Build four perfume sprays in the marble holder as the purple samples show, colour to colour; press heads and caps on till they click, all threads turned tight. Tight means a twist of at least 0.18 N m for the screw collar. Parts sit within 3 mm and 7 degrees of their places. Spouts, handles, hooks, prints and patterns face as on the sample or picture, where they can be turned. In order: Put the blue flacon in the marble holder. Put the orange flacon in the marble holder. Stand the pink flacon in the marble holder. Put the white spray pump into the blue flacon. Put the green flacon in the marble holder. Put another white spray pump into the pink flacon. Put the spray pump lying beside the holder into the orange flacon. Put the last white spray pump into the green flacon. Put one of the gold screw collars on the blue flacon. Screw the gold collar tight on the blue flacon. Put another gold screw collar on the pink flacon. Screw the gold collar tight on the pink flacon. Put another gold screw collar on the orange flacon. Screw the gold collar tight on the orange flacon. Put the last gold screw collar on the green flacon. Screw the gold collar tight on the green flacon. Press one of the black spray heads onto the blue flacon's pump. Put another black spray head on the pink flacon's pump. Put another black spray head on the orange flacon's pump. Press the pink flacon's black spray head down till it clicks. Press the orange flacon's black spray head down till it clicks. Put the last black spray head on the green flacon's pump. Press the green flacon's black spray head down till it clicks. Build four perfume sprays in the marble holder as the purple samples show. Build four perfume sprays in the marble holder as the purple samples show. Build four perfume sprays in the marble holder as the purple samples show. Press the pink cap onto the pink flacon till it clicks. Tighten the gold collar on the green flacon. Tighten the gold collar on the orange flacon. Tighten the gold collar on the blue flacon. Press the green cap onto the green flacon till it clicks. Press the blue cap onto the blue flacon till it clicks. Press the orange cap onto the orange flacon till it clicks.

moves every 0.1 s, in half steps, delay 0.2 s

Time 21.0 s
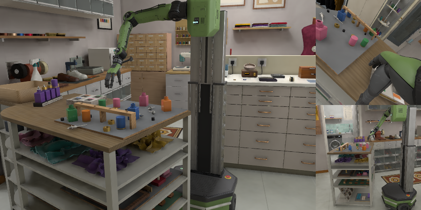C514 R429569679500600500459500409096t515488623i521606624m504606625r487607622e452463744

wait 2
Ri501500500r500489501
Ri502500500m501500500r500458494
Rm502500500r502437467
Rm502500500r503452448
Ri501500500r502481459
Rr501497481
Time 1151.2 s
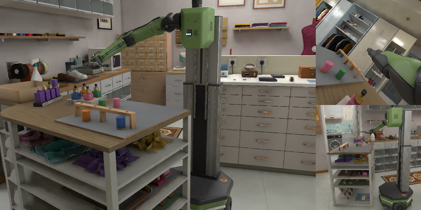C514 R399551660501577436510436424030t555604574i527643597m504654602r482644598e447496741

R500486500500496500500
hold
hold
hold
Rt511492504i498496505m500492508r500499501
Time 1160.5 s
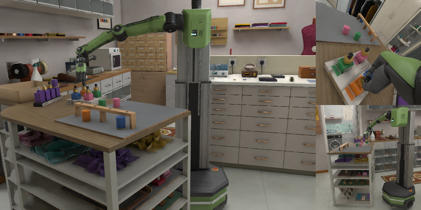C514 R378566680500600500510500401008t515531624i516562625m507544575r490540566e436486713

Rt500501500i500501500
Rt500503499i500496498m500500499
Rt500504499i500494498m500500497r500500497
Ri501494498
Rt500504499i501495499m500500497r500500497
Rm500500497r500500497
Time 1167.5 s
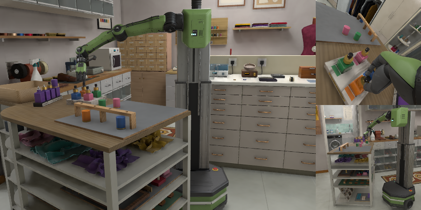C514 R378566680500600500510500401010t512529624i518564625m507544574r490541566e436486713

Rt500504500i500495500
Rt500501500i500495500
Rt500502499i500497499m500500499
Rt501505498i501495498m500500497r500500497
hold
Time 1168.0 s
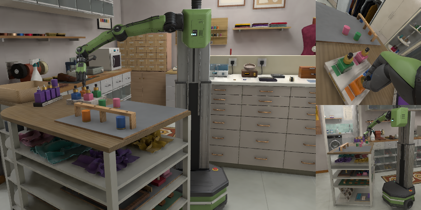C514 R378566680500600500510500401004t515534625i515562626m506543575r490540566e436486713

Rt501507499i501495499m500500497r500500497
Rt500506499m500500497r500500497
Rm500500497
Rm500500497r500501497
hold
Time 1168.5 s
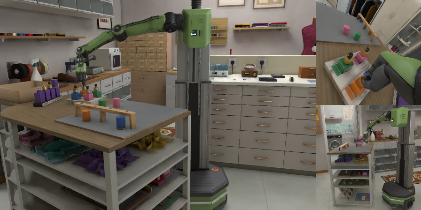C514 R378566680500600500510500401003t515535624i516561626m506544571r490540562e436486713

Ri500494498m500501498
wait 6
Rt501504499i501496499m500500501r500500501
Rt500497500i500503500m500500502r500500502
Rt499495500i500505500m500500503r500500503
Rt496497500i504503500m500500503
Rt491500500i508500500r500500502
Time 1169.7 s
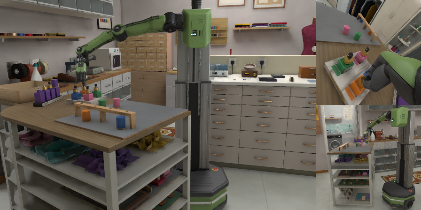C514 R378566680500600500510500401005t515534624i516562626m506545568r490541560e436486713

Rt489504500i511496500m500500502
Rt491506500i509495500r500499502
Rt497507500i503494500m500500502
Rt503508500i498493499
Rt506508499i495492498r500500501
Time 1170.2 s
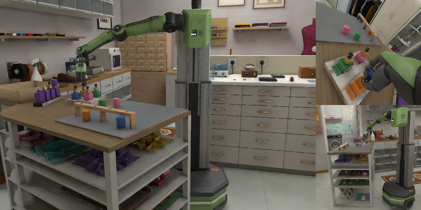C514 R378566680500600500510500401004t503534625i527561626m506545572r490541564e436486713

Rt507505500
Ri497496499
Rm500500501
Rt505504499r500500501
hold
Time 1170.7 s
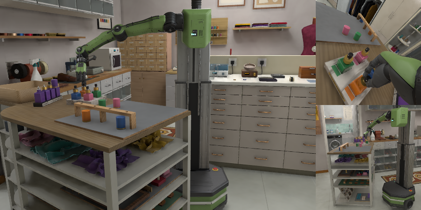C514 R378566680500600500510500401000t505539625i524557626m506545573r490540565e436486713

hold
Rt506504499i498496498
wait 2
Rt501500500i501501500
Rt499497500i503503500
Rt497496500i503504500
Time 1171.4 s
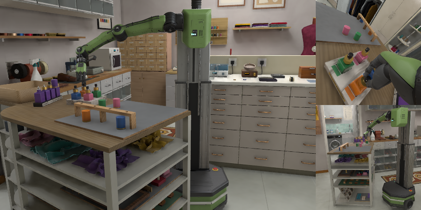C514 R378566680500600500510500401000t505538624i523557625m506545574r490540566e436486713

Rt498498500
Rt498500500i502500500
Rt498501500i502499500
Ri502498500
Rt500502500i500497500
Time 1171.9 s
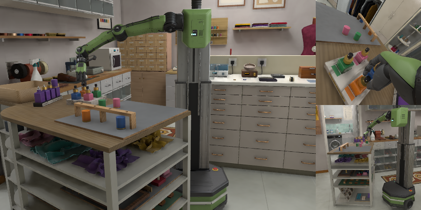C514 R378566680500600500510500401003t502535624i527560625m506545574r490540566e436486713

Rt503505500i497495499
Rt506507500i495493499
Rt507507499i496493498
Rt506504500i497496499
hold
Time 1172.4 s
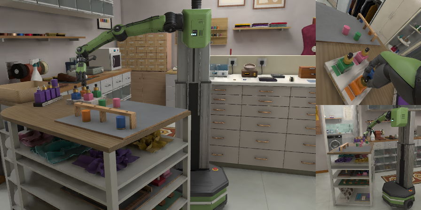C514 R378566680500600500510500401000t504539624i525556625m506545574r490540566e436486713

hold
Ri499496499
hold
hold
Rt506504499
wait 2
Rt503504499
Rt499500500i502500499
Rt497497500i504503499
Rt498496500i502504500
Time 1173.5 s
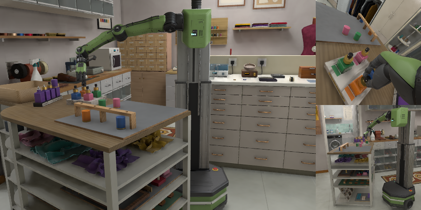C514 R378566680500600500510500401000t505539624i524556626m506545574r490540566e436486713

Rt503494500i498506500
Rt508494500i492506500
Rt511495500i490505500
Rt499500500i501499500
Rt501500500i499500500
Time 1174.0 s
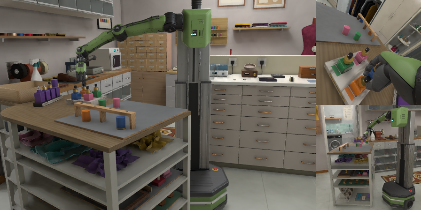C514 R378566680500600500510500401006t507533624i524563625m506545574r490540566e436486713

Rt504498500i496500500m500499500
hold
Rt503505500i496498500
Rt501505500i499496500
Rt501505500i500496500
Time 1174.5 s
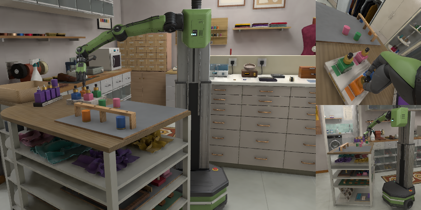C514 R378566680500600500510500401010t514530624i517564625m506544574r490540566e436486713

Rt500502500i500495500
Rt500503499i500497499r500500499
Rt501506498i501495498m500500497r500500497
hold
Rt501507498i501494498m500500497r500500497
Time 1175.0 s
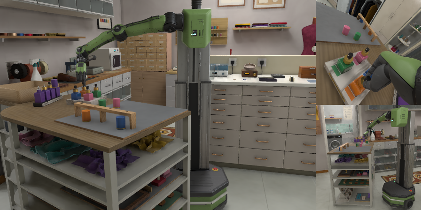C514 R378566679500600500510500401004t515534624i515561626m506544574r490540566e436486713

Rm500500497r500500497
Rm500500497
Rm500500497r500501498
hold
hold
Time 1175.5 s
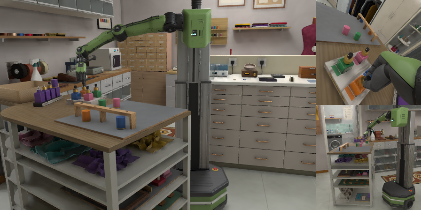C514 R378566680500600500510500401003t515535624i516561625m506544568r490541561e436486713

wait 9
R501498498
hold
hold
hold
Rt500503499i500497499m500500501r500500501
Rt500496500i500504500m500500502r500500502
Rt499495500i501505500m500500503r500500503
R500498500t495497500i505503500m500500503
Rt490502500i509499500m500500503r500500502
Rt489505500i511495500r500500502
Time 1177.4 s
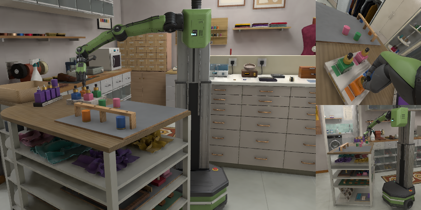C514 R378566679500600500510500401008t515531624i516564625m506544569r490541562e436486713

Rt492507500i507494500m500500502
Rt498507500i502494500r500500502
Rt504508500i497493499
Rt507508499i496492498
Rt507504500i497495499m500501501
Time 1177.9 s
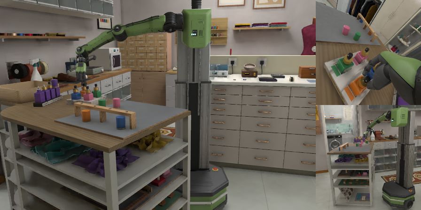C514 R378566679500600500510500401000t502537624i528559625m506544573r490541565e436486713

Ri497496499
Rt505503499
Rt505504499
Rt506504499i498496498r500500501
hold
hold
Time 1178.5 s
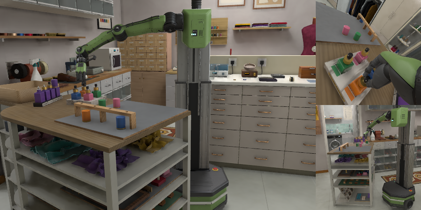C514 R378566679500600500510500401000t505539624i524557625m506545574r490541566e436486713

Rt507504499i498496498
hold
Rt502499500i500502500
Rt499497500i502504500m500500501
Rt498496500i503504500
Rt498498500i503502500
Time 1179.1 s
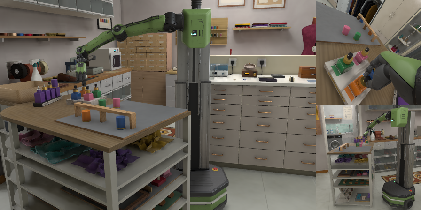C514 R378566679500600500510500401000t506537624i523558625m506545574r490541567e436486713

Rt498500500i503500500
Rt498502500i503498500
Rt497502500
Rt500503500i500497500
Rt504505500i497495499
